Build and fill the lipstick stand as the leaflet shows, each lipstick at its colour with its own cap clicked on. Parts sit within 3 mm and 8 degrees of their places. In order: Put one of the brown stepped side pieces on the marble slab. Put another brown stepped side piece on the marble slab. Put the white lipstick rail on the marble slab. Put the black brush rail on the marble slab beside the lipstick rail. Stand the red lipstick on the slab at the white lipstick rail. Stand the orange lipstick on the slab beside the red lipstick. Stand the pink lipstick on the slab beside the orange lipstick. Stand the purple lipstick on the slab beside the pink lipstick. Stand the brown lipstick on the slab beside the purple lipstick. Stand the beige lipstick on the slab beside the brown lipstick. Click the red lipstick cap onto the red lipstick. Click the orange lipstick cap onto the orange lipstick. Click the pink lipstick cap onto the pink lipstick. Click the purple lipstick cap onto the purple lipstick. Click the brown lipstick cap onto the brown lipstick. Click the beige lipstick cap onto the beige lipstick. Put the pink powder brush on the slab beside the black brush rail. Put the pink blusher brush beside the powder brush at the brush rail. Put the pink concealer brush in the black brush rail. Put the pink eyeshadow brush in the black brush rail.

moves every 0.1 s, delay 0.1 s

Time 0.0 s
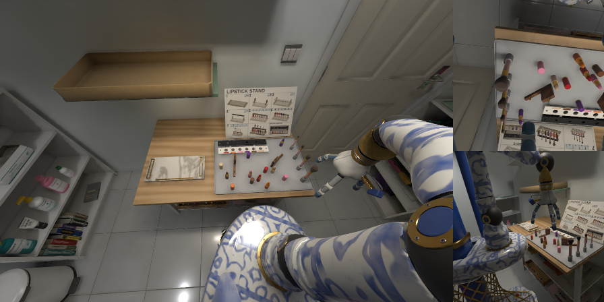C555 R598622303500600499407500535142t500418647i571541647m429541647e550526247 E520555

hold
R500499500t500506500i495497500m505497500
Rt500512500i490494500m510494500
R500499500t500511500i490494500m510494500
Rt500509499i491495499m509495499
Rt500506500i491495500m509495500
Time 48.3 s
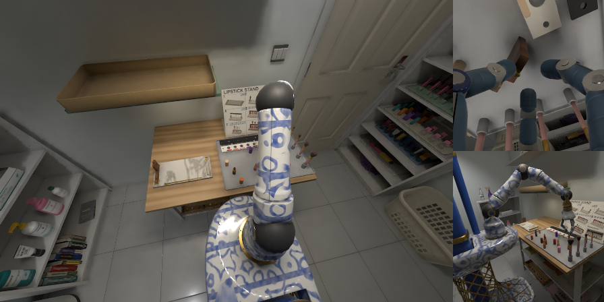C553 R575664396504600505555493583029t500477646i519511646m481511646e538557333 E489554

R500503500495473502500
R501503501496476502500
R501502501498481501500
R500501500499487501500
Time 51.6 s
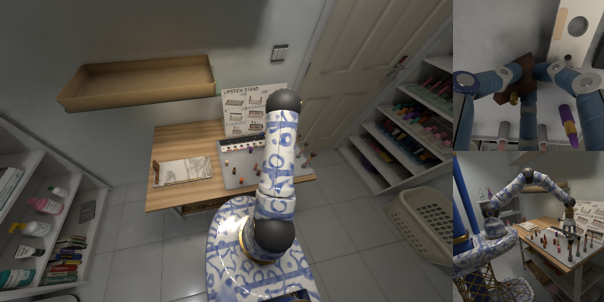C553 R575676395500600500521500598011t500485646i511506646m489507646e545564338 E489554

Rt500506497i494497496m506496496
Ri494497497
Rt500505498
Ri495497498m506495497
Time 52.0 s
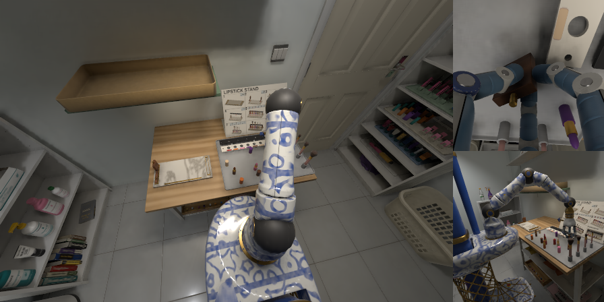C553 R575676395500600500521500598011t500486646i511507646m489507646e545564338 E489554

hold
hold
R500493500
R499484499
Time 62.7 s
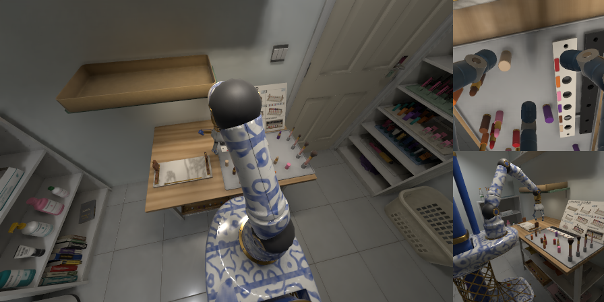C553 R506656376499600506541495591071t500456647i538522647m462522647e513542310 E489554

R537506523501484498500
R536509525501484498500
R533511526500483499500
R531515527498483499500
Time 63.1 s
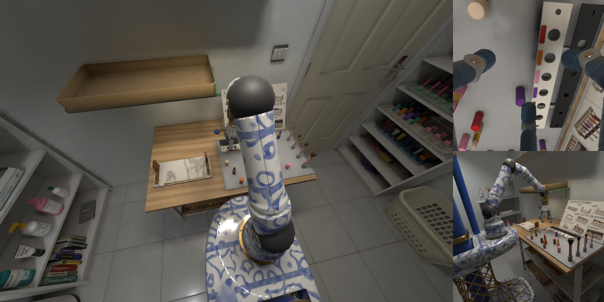C553 R519659385499600506520494598072t500456647i538522647m462522647e520546320 E489554

R527521527497484498500
R523525526497484498500
R518528521498485499500
R513530515499486500500
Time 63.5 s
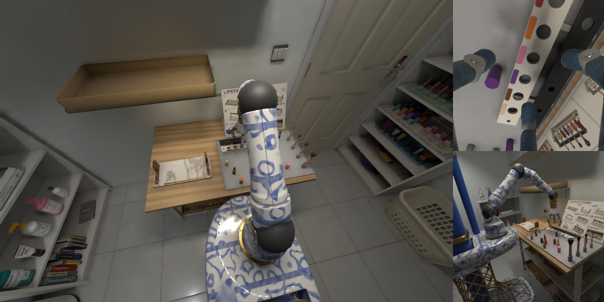C553 R531669396500600501495499600072t500456647i538522647m462522647e526558333 E489554

R507527509500490500500
R503522504500494500500
R501514501501497500500
R500507500501499500500
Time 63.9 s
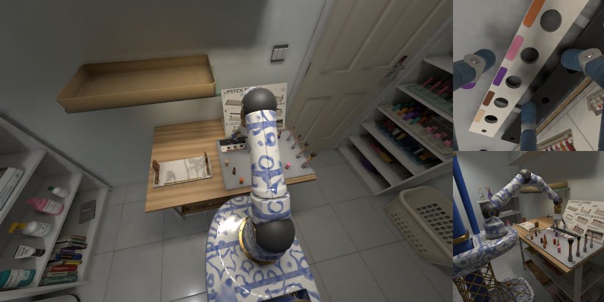C553 R533680400500600499482501598072t500456647i538522647m462522647e528565338 E489554

R500502500
hold
hold
hold
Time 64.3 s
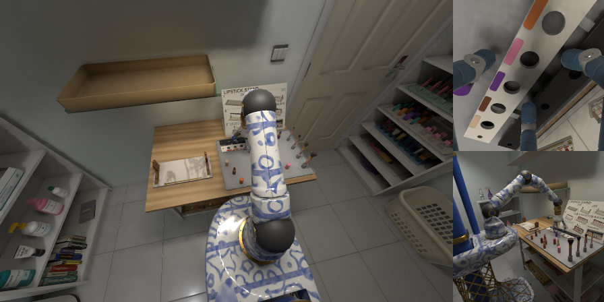C553 R533681400500600500482500598072t500456647i538522647m462522647e528565338 E489554

hold
R501501500500499500500
R502503499
R501503499
R500503499
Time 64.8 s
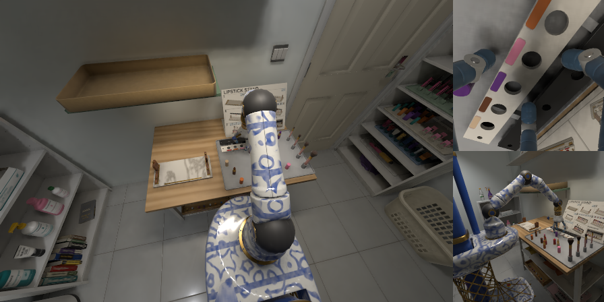C553 R534682399500600500481500598072t500456647i538522647m462522647e529565339 E489554

R500502499
R501501497
R501501497
R500501498
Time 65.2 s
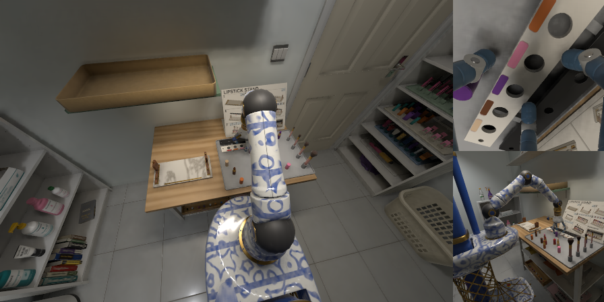C553 R534683399500600500481500598072t500456647i538522647m462523647e529565339 E489554

R500503500
R499504501
R500506501i501499500m500499500
R500506500
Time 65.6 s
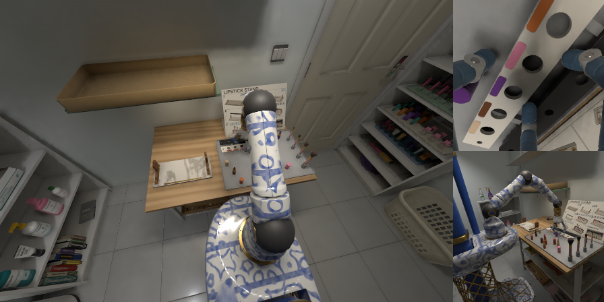C553 R534684399500600500481500598072t500456647i538522647m462523647e529566339 E489554

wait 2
Rt500502500i498499500m502499500
Rt500505500i495498500m505497500
hold
Rt500505500i495497500m505497500
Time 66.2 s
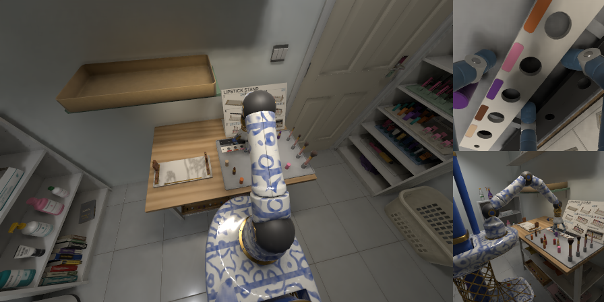C553 R534685399500600500481500598067t500459647i536521647m464521647e529566339 E489554

Rt500505500i495497500m505497500
Rt500505500i495497500m505497500
Rt500500499i495497500m500500499
Rt500499499i495496499
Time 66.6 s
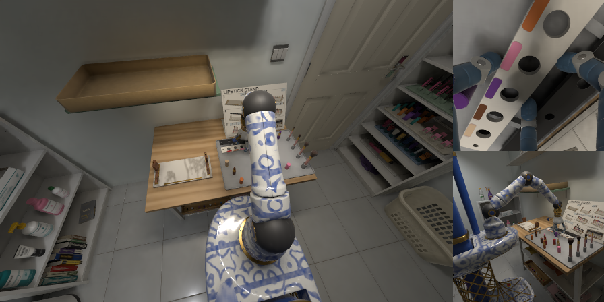C553 R534685399500600500481500598059t500462647i532519647m468519647e529566339 E489554

Ri495496499
Ri498498499
Rt500504500i496497499m505497500
Rt500508498i493495497m509495498
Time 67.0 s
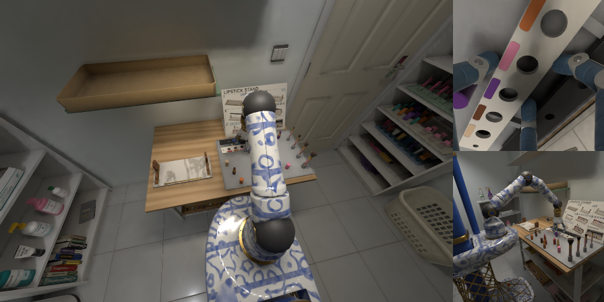C553 R534685399500600500481500598059t500460646i529517647m467519646e529566339 E489554

Rm509495498
Rt500509498i493494497m506495498
Ri495494498m503496499
Rt500508499i495493499
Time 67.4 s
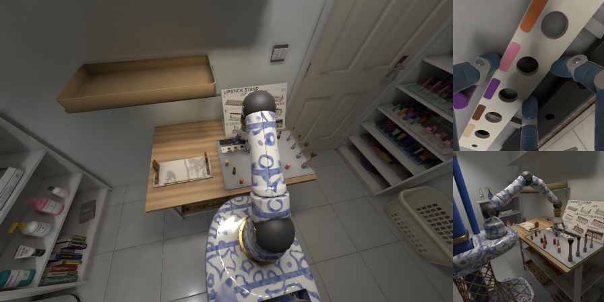C553 R534685399500600500481500598052t500461646i526517646m473517645e529566339 E489554

Rt500507499i496493499m502495499
R500499500
R500493500
R500485500
R498473498i497492498m501495499
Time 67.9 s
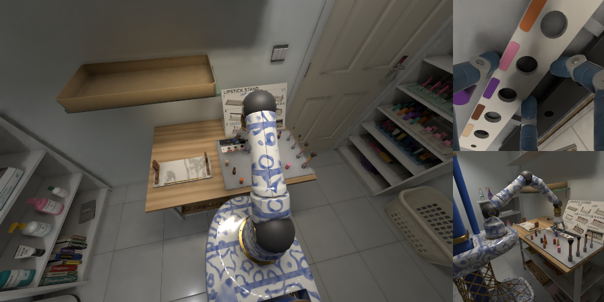C553 R534680399500600500481500598052t500461647i526517646m473516645e529565338 E489554

R495464495
R487462486
R479465478
R470473472
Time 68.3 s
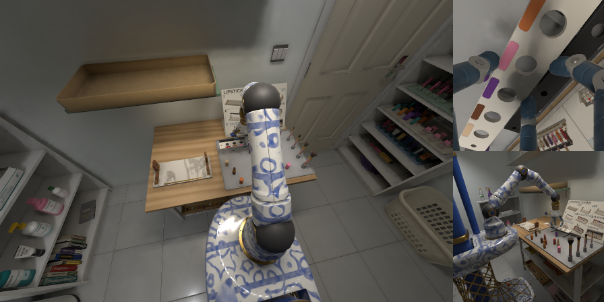C553 R527665392500600501481499598052t500460647i526516646m472516645e526553329 E489554

R465482469
R461489468
R460494468
R459497469e480491480
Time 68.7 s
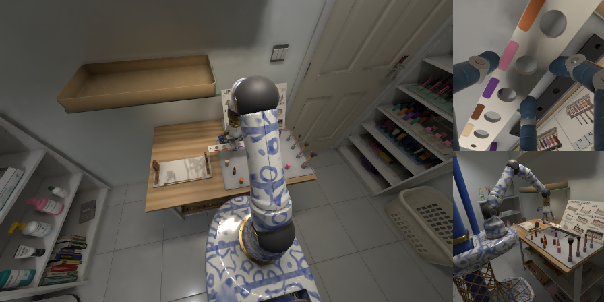C553 R512661380500600501481499598052t500460647i526516646m472516645e519545318 E489554

R458499471t500509498i498493499m500495500
R457500472
R456500473
R455499474
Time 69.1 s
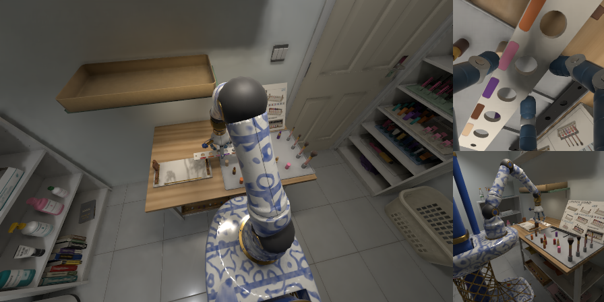C553 R491661367500600501481499598053t500460647i526516646m472516646e511542311 E489554

R454499475
R454500477
R453500479
R453501481499500501500
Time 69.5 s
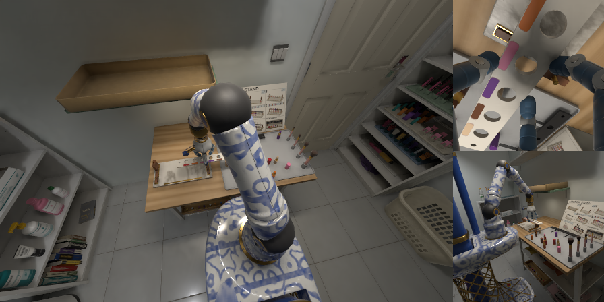C553 R473661358500600501481500598053t500460647i526516646m472516646e503543305 E489554

R453502482
R453507483
R454513485
R461521489
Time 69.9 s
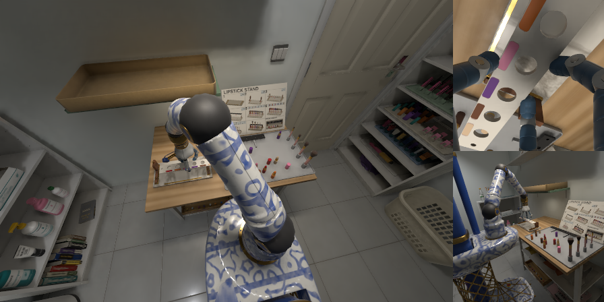C553 R453664351500600500481500598053t500460647i526516646m472516646e493548304 E489554

R470526492
R482525495
R492522498
R498514500
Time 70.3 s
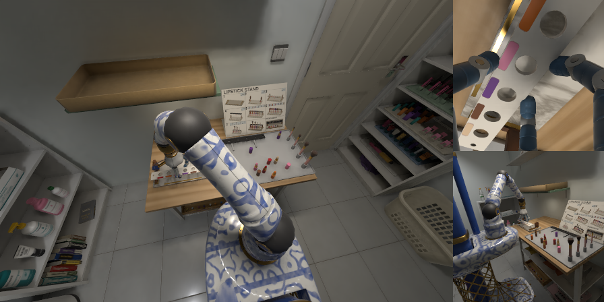C553 R444675349500600500481500598053t500460647i526516646m472516646e485556306 E489554

R500506500
hold
R501500500
hold
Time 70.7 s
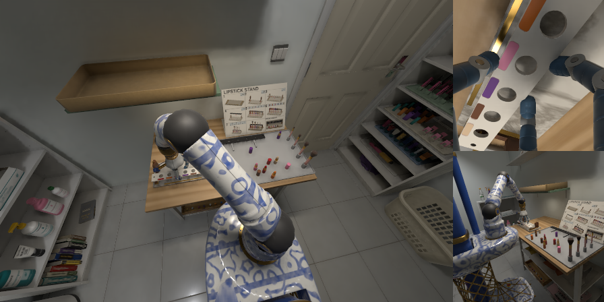C553 R444676349500600500481500598053t500460647i526516646m472516646e484557307 E489554

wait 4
R500500501
R500501502
R500503502499499499500
R500504501
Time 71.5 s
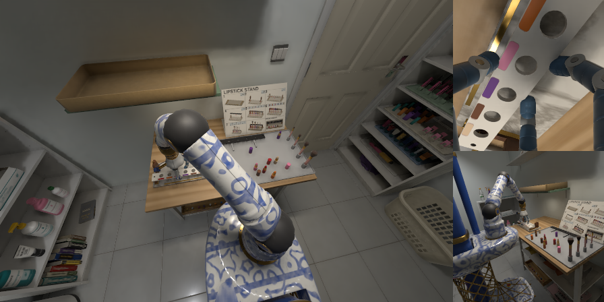C553 R444677350500600500480501598053t500460647i526516646m472516646e484557307 E489554

R500504500500500500500
R500504500
R500505500
R500505500
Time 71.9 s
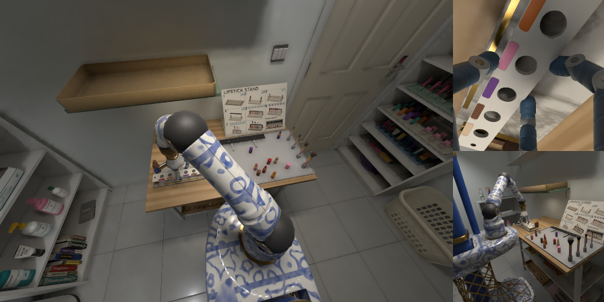C553 R444680350500600499480501598053t500460647i526516646m472516646e483559308 E489554

R500505500
R501505500
R500503500
R500501500
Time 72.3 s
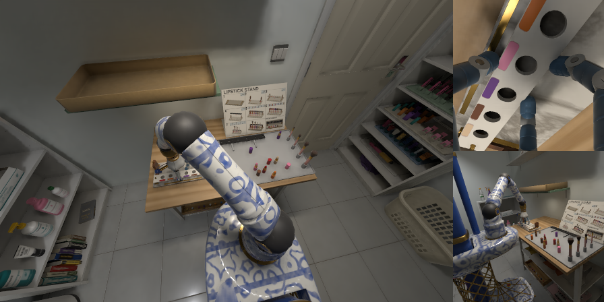C553 R444681350500600499480501598053t500460647i526516646m472516646e482560309 E489554

R500500500
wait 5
Rt500506499i498496499m500497499
Rt500501500i500499500m500499500
Rt500499500i501500500m499500500
Rt500499500i502501500m498501500
Rt500498500i502501500
Rt500498500i503501500m497501500
Rt500495500i508504500m493504500
Rt500497500i509504500
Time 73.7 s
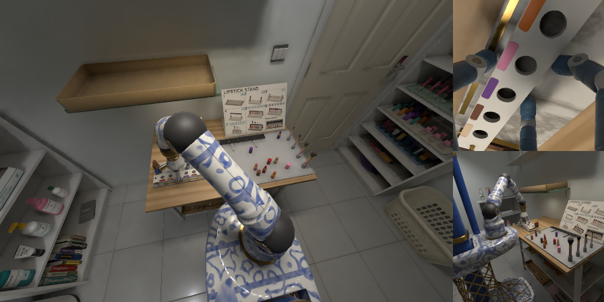C553 R444681350500600499480501598061t500456647i530518647m468518646e482560309 E489554

Rt500499500
Rt500503500
R500497500t500501500i503501500m497502501
R500491500
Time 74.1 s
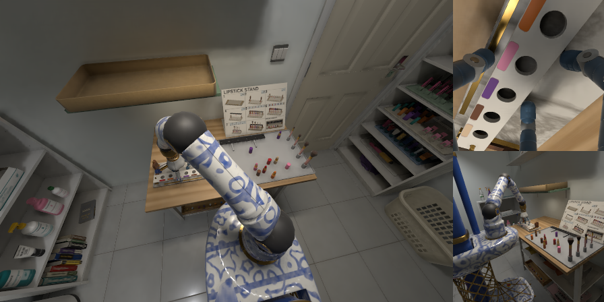C553 R444680350500600499480501598071t500456647i537522646m463521646e483560309 E489554

R502483500500499500500
R507473499500497500500
R516468499500493500500t500504500i496498500m504498500
R532474498500485500500t500505500m505498500
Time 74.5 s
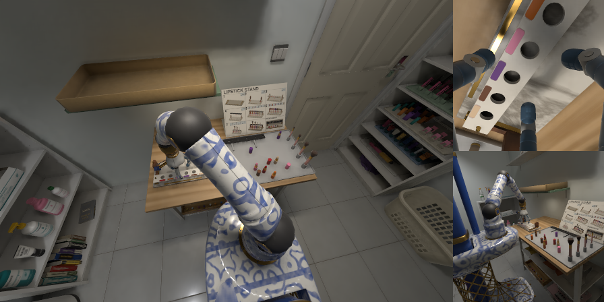C553 R447671349500600500475500597071t500456647i538522647m462522647e488552306 E489554

R545483499500479499500t500501500i499500500m501500500
R550492501500476499500t500505499i494497499m506497499
R551497503500475499500t500501500i499500500m501499500
R551499506500475499500t500505499i495497499m505497499
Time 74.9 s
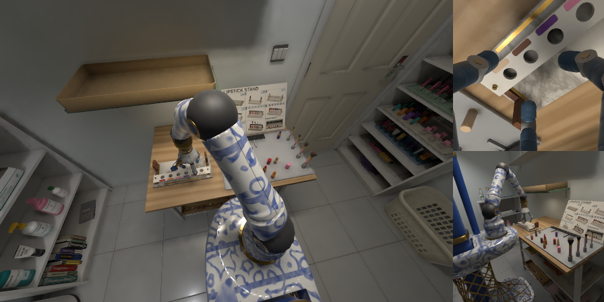C553 R470666350500600500440500580061t500461647i533519646m467519647e502543306 E489554

R551500509500475499500t500500501i501500500m499500500
R551500513500475499500t500499500
R549500517500476499500t500499500
R547500521500476499500
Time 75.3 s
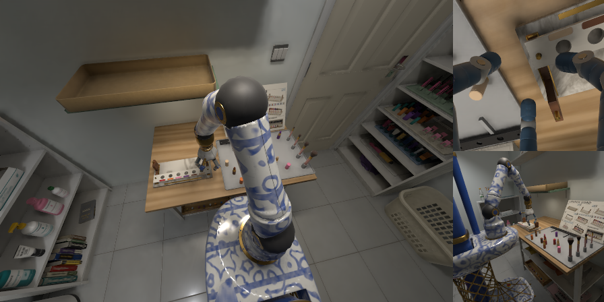C553 R489666354500600500418500557061t500461647i533519646m467519646e515540309 E489554

R546500524500475499500
R543500528500475499500
R540500532500476499500
R537500536500476499500
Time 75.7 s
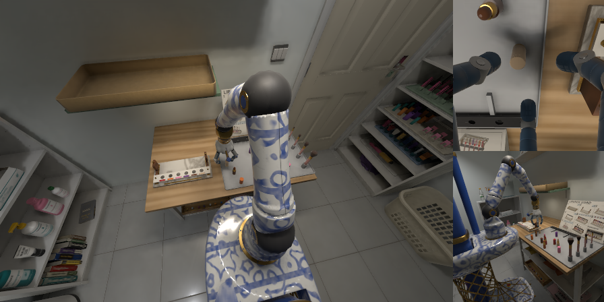C553 R508666366500600499403500523061t500461646i534519646m466519646e526542316 E489554

R534499540501475500500
R530499542501475500500
R527500543501476499500
R524502545501476499500
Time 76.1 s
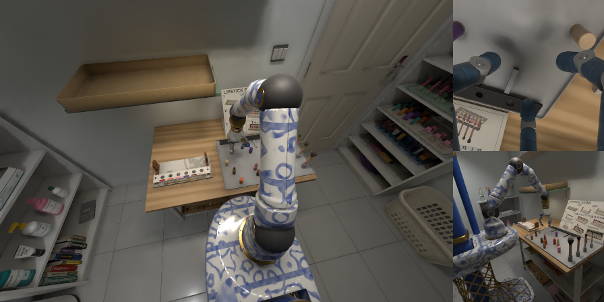C553 R522666384500600499401500486061t500461646i534519646m466519646e536549325 E489554

R520504547501476500500
R517508547501475500500
R514513545501476500500
R511519539501478500500
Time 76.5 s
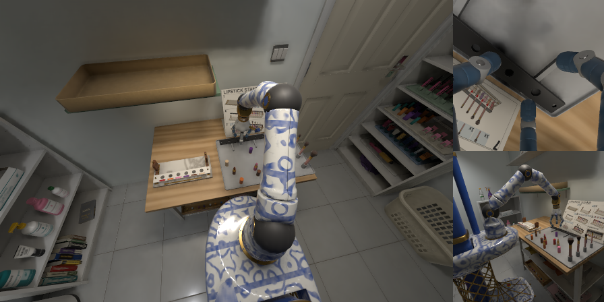C553 R530669404500600499413500451061t500461646i534519646m466519646e543563337 E489554

R507523531501482500500
R503523519502489499500
R500519510502494500500
R499511504
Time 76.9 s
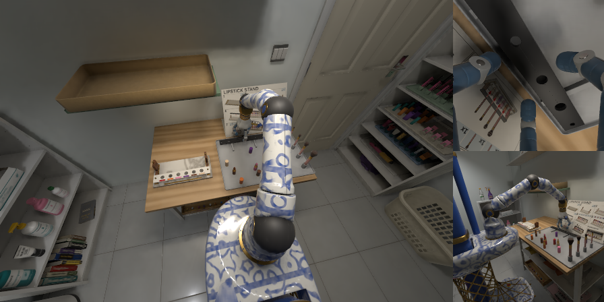C553 R532679413500600499424500435061t500461646i534519646m466519646e545575344 E489554

R499506501501500500500
hold
hold
R500499500
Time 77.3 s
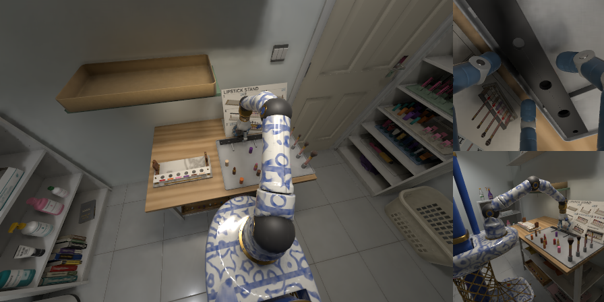C553 R532680413500600500424500435061t500461646i534519646m466519646e545576344 E489554

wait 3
R500501501
R501504501500499500500
R501506501
R500506500
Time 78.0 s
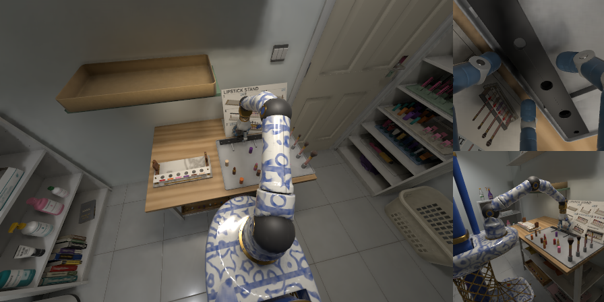C553 R532681414500600500425500434061t500461646i534519646m466519646e545577345 E489554

R500505500
R500503498
R501502496
R501501494
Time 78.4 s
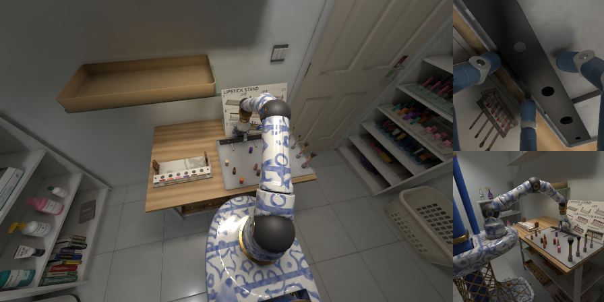C553 R532683413500600500425500434061t500461646i534519646m466519646e545577345 E489554

R501500494
R501501495
R501503498
R500504500
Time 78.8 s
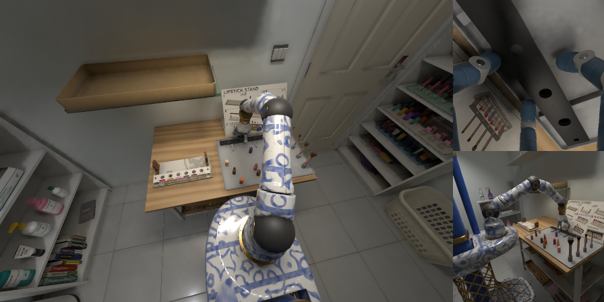C553 R533684411500600500425501434061t500461646i534519646m466519646e545576344 E489554

hold
R500501500
Rt500502500i499500500m502499500
Rt500505500i496498500m504498500
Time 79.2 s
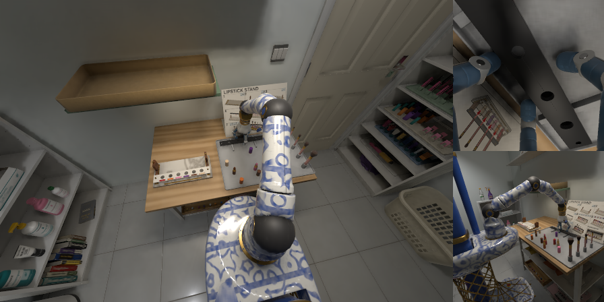C553 R533685411500600500425500434061t500462646i534519646m467519646e545577345 E489554

Rm504498500
Rt500505500m504498500
Rt500505500i497498500m504498500
Rt500505500i497498500m504498500
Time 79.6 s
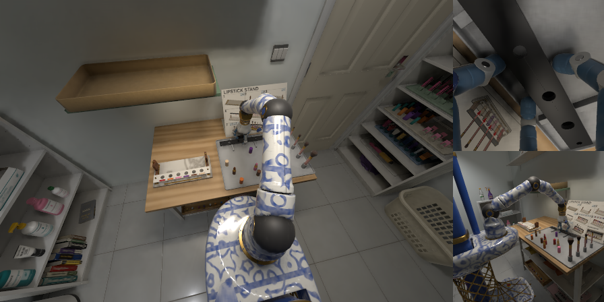C553 R533685411500600500425500434051t500468646i530517646m471516646e545577345 E489554

Rt500505500m504498500
Rt500499500i501501500m504498500
Rm505498500
Rm505498500
Rm505497500
